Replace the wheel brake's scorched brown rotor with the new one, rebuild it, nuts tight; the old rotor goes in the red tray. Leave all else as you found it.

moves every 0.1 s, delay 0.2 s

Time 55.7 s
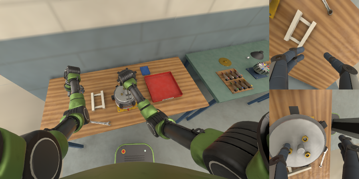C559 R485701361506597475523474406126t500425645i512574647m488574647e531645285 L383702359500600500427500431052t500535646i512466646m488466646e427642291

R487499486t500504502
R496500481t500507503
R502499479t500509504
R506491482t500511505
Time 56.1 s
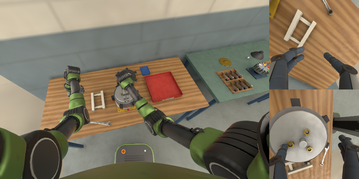C559 R480700358506597476523475406126t500418642i512574647m488574647e530645283 L383702359501600500427500431052t500535646i512466646m488466646e427642290

R507484486t500512506
R505485493t500508504
R502489497t500501500
Rt500498499
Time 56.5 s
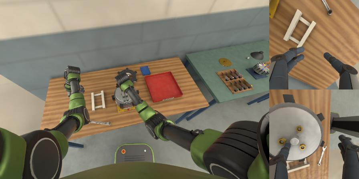C559 R481698355506597475524475406126t500428647i512574647m488574647e531647281 L383701359501600500427500431052t500535646i512466646m488466646e427642291

Rt500497498
Rt500497499
Rt500498499
hold
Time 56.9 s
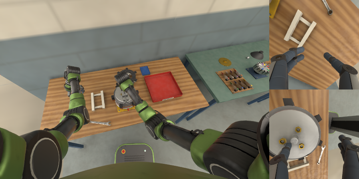C559 R480696354506597475524474406126t500427646i512574647m488574647e531647281 L383702359500600500427500431052t500535646i512466646m488466646e427641290

Rt500503500i500496500m500496500 L502497499t500503500i500497500m500497500
R502498499t500512500i500488500m500488500 L502492499
R501496499 L503486501501499501500
R501492499t500510499i500490499m500490499 L510482511506490503500
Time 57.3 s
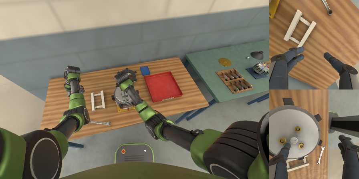C559 R480696354506597475523474406121t500430646i512568647m488568647e531647281 L383701359500600500427500431055t500537646i512464646m488464646e427642291

R501489499t500510499i500489499m500489499 L520482523513480506500
R505486497501501501500t500511500i500489500m500489500 L530484539521470507500
R509485495501503502500t500512500i500488500m500488500 L537487550527464507500
R517486491502507504500t500512500i500487500m500487500 L542490553529460503500
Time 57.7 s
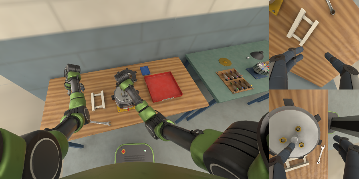C559 R481693354506597475523474406093t500444645i512554646m488554646e531647281 L387696366495599510440505420057t500538646i512463646m488463646e429641292

R523488488503510506500t500512500i500488500m500488500 L545491550529457498500
R530490484504513507500t500502500i500499500m500499500 L547492542526454493500
R534490482505514508500t500508500i500494500m500494500 L548492535523452488500
R537489480505516508500t500503500i500496500m500496500 L549494525517451484500
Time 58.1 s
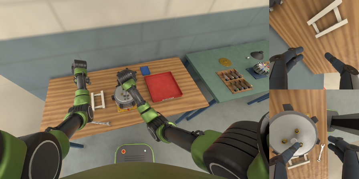C559 R486689351498597478516478404068t500457646i512542647m488542647e536650276 L400693383483592535480532407057t500538646i512463646m488463646e433640295

R538489479506516508500t500505500i500495500m500495500 L551495517512450481500
R539489479506517508500t500508499i500493500m500493500 L553496508506450479500
R539489479507517508500t500518496i500487498m500487498 L555495500501450478500
R539489479507517508500t500499500i500499500m500499500 L557494492495451477500
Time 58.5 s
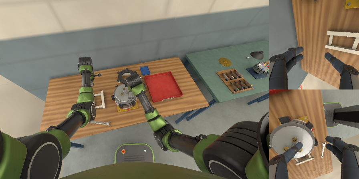C559 R497686346486598485500485401058t500462645i512537647m488537647e545655264 L416692391478589539535545418057t500538646i512463646m488463646e436639298

R539489479507517507500t500494501i500504500m500504500 L559492485489452477500
R539489479507517507500 L560489478484454478500
R538489479508517506500 L560486471479455479500
R537489479509516506500 L559483464474457482500
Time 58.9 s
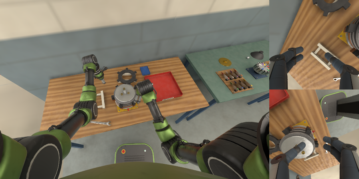C559 R508683341477597495485492402054t500464645i512535646m488535646e553658251 L432690388483595525577529443057t500538646i512463646m488463646e439638299

R536490479509516505500 L558480457471458484500
R533490480508515505500 L555477452469459489500
R530491482507514504500 L553477451469459493500
R527492484506512504500 L554479464475456494500
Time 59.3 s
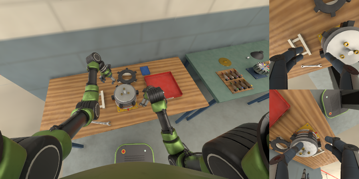C559 R519680335471595509468499405058t500462645i512537646m488537646e559657236 L450685377498600493598501482057t500538646i512463646m488463646e441639297

R523494487506510503500 L555483480483451495500
R519497489505508502500 L555486493489449495500
R514501492504506501500 L552489499493451495500
R508503494502504501500 L541494500496462496500
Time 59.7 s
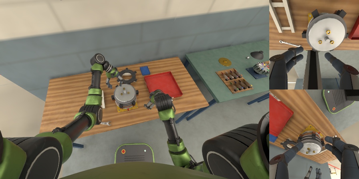C559 R528677330468593521454504411058t500462645i512537646m488537646e562656225 L470679366516594471593496538057t500538646i512463646m488463646e445644291

R504504497 L528500500498474497500
L515503500499486498500
hold
R500500499
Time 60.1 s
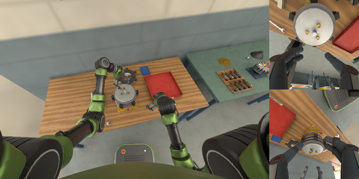C559 R530678330468592523451505413058t500462645i512537646m488537646e562655222 L481677367529592475575495566057t500538646i512463646m488463646e447647285

hold
hold
hold
hold
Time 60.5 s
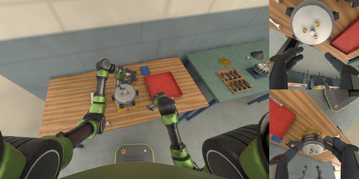C559 R530679329468592523451505413058t500462645i512537646m488537646e563655222 L482678367530592475573494569057t500538646i512463646m488463646e448648284

hold
R498500499 L499500498
L499500498500499500500
hold
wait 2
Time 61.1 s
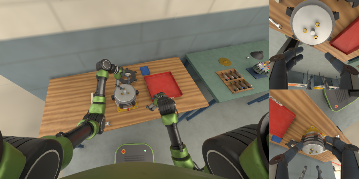C559 R530679329468592523451505413058t500462645i512537646m488537646e563655222 L482678367531592476572494569057t500538646i512463646m488463646e448648284

hold
B503507497
B508519492
B515533486
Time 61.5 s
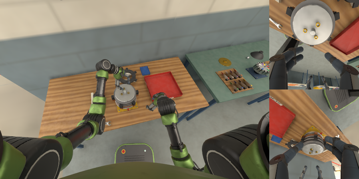C559 R529679330468592523451505413058t500462645i512537646m488537646e562655223 L481678367530592476572495569057t500538646i512463646m488463646e447648284

B520544481
B524552478
B525556476
R499500500 B525556476
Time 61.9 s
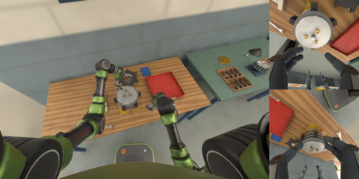C559 R529679330468592523451505413058t500462645i512537646m488537646e565655222 L481678367531592476572494569057t500538646i512463646m488463646e449648283

B524553477
B521545480
B516535484
B510523490
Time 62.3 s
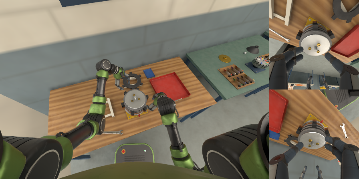C559 R531679329469592523451505413058t500462645i512537646m488537646e567655221 L483678366531592476572494569057t500538646i512463646m488463646e451648282

B504510495
hold
hold
hold
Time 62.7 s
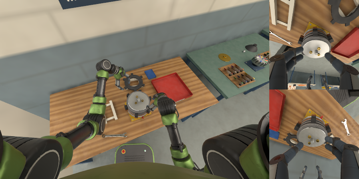C559 R531679329468592523451505413058t500462645i512537646m488537646e564654221 L483678366531592476572494569057t500538646i512463646m488463646e449648283

hold
hold
hold
hold
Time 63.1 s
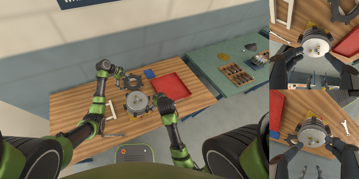C559 R530679330468592523451505413058t500462645i512537646m488537646e562655223 L481678367530592476572495569057t500538646i512463646m488463646e447648284

hold
hold
hold
hold
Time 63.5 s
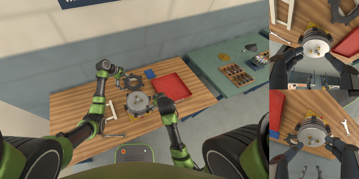C559 R530679329468592523451505413058t500462645i512537646m488537646e563655222 L482678367531592476572494569057t500538646i512463646m488463646e447648284

hold
hold
R499501499 L499501499
R500507498e500508501 L500507498e500507501
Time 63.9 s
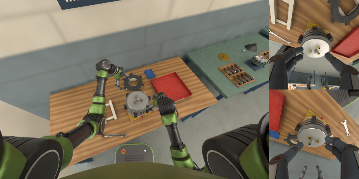C559 R530679329468592523451505413058t500462645i512537646m488537646e563655222 L482678367531592476572494569057t500538646i512463646m488463646e448648284

R500516498e500517501 L500515498e500516501
R500525498e500525500 L500525498e500524500
R500532499e500528499 L500532499e500528500
R500533500e500528499 L500534500e500529500
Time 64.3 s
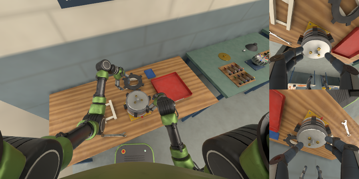C559 R530679329468592523451505413058t500462645i512537646m488537646e563655222 L482679367530592476572494569057t500538646i512463646m488463646e447648284

R500531500e500528500 L500531499e500528500
R500529499e500528500 L500528499e500527500
R500527498e500528501 L500526499e500527501
R500527498e500528501 L500526499e500528501
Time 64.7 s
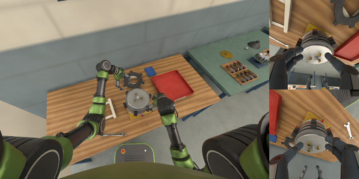C559 R530681329468592523451505413058t500462645i512537646m488537646e563653222 L482680366531592476572494569057t500538646i512463646m488463646e448647283

R500525499e499529502 L500525499e500528501
R500520499e499528503 L500520499e500526502
hold
hold
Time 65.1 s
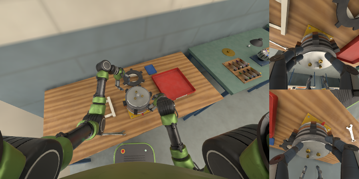C559 R530680329468592523451505413058t500462645i512537646m488537646e563654222 L482679367531592476572494569057t500538646i512463646m488463646e448647284

hold
hold
R500501499
R500504500 L501504500
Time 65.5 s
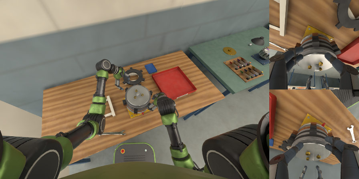C559 R530679329468592523451505413058t500462645i512537646m488537646e563655222 L482678367531592476572494569057t500538646i512463646m488463646e448648284

R501509500 L502509501500501500500
R502517501500501500500 L503518502
R502524501 L504525503500502500500
R502524500500501499500 L503525502
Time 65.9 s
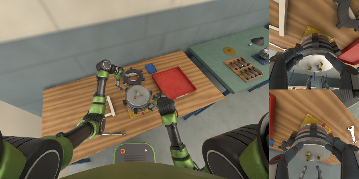C559 R530681330468592523451505413058t500462645i512537646m488537646e563655222 L482681367530592475572495569057t500538646i512463646m488463646e448648284

R501520500 L502521501
R499514500 L502515499
R497510502 L504511497
R493506504 L507506494
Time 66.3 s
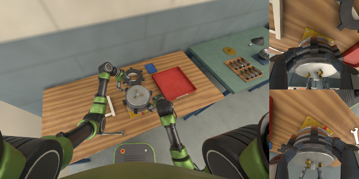C559 R531688330469592523450505413058t500462645i512537646m488537646e563654220 L483688368530592475573495568057t500538646i512463646m488463646e448648284

R490502507 L509503492
R489500508 L511501490
R489498508 L511501490
R491498506 L509501492
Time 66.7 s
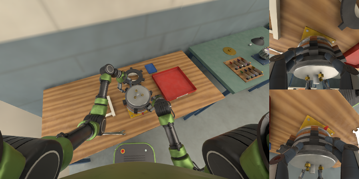C559 R528690332469592523450505413058t500462645i512537646m488537646e563655223 L486690366530592475573495568057t500538646i512463646m488463646e449649282

R492497505 L508500492t500501500
R492494504 L508497492
R493490504m500499501 L507492492t500502500
R493483504t500498501m500498501 L507485492t500503500
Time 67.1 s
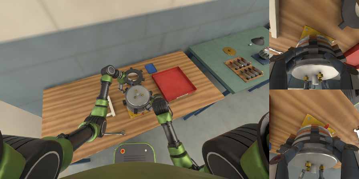C559 R527689333471593523449505414057t500463645i512537646m488538646e563655225 L486690365529593476572495569057t500536645i512463646m488462646e449649281

R493475504t500497501 L506478492m500502500
R493466504m500496500 L506469492m500502500
R491458503m500494499 L505462492m500503500
R483458503 L497462492
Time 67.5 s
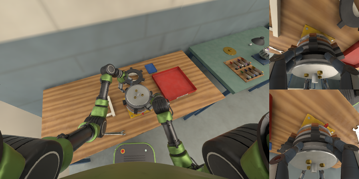C559 R528684332471593522449505414059t500463646i512537646m488541647e562656226 L487684365529593477572495569057t500537645i512463646m488461647e449649281

R471462502m500493499 L485466490499501499500t500504501
R452471500502497502500m500492499 L464475487m500504500
R434479498502496503500t500498500 L445483484498500499500
R420484496502496503500m500491499 L431489482498500498500t500504501m500504500
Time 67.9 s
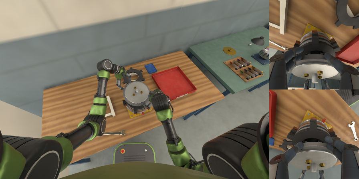C559 R522674332472593522449505414060t500462646i512537646m488540647e561657232 L481674364529593477572494569058t500537645i512463646m488462647e447649282

R413487494502496503500m500491499 L425492481498500498500
R411488494502496503500m500490499 L424493480498500498500
R411489494502496503500 L424495480498500499500
R412494494502496503500t500499500m500489499 L424500480499500499500
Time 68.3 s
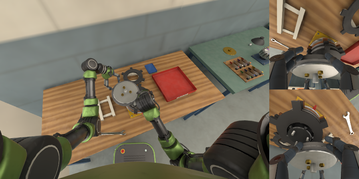C559 R500671330471593522452505413060t500461646i512537646m488540647e558658243 L457671361531593478570494571058t500538646i512463646m488463647e440649280

R413500494502496503500 L425506480499500499500t500503500
R417512494502496503500t500502499i500498500m500495499 L429519481498500499500
R423525495502496503500t500506499i500496500m500494499 L436532482498500499500
R437542496t500507499i500495500 L451549484
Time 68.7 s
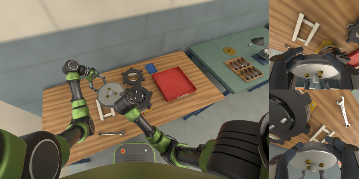C559 R475672327471593521454505411060t500461645i512537646m488540647e546657252 L432672357531593479568494573058t500538646i512463646m488463647e432649279

R454557498 L467563487m500504500
R471567500t500504500i500499500m500492500 L485574490
R483571501t500502500i500501500m500493500 L498578492m500506499
R490567501t500500501i500502500 L505574493
